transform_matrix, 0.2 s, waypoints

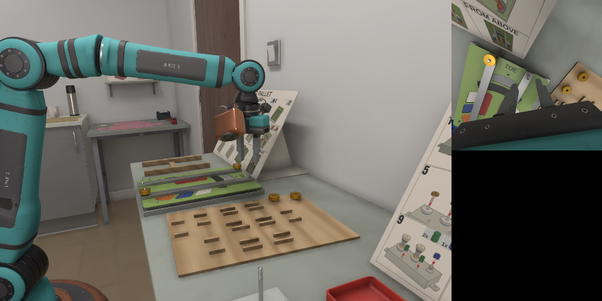R 649 -372 90, 0 1 -100, 38 -92 -1, 36. Camera 112 -980 310, 58 78 -24, 79 -61 -4
matrix: 0.925 0.380 0.001 0.649 0.380 -0.925 0.010 -0.372 0.005 -0.009 -1.000 0.090; gripper: 0.036

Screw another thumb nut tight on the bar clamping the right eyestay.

matrix: 0.709 0.705 -0.001 0.649 0.705 -0.709 0.003 -0.440 0.002 -0.003 -1.000 0.090
